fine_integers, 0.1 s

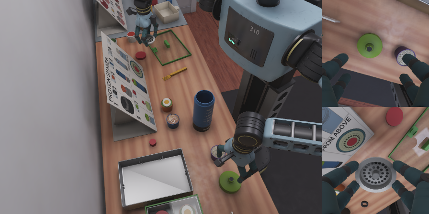R 315 -400 208, 1 -1 -100, -89 -46 0, 51, tips 19 -33 131, 19 34 131, -19 35 131, -19 -35 131. L 380 257 143, -1 -1 -100, -2 -100 1, 83, tips 19 50 131, 19 -50 131, -19 -50 131, -19 50 131. Base. Camera 694 421 877, -26 -54 -80, -85 53 -8
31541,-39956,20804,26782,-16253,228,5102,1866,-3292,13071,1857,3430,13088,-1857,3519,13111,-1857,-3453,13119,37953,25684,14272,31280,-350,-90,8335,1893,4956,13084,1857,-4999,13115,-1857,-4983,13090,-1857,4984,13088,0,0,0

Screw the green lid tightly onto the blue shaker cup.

32477,-32704,21913,26849,-16267,28,3629,1855,-2910,13027,1857,2762,13030,-1857,2888,13047,-1857,-2752,13015,38355,27115,8820,31417,-135,79,8386,1887,4969,13069,1857,-5033,13110,-1857,-5016,13086,-1857,5018,13083,-17,4,5
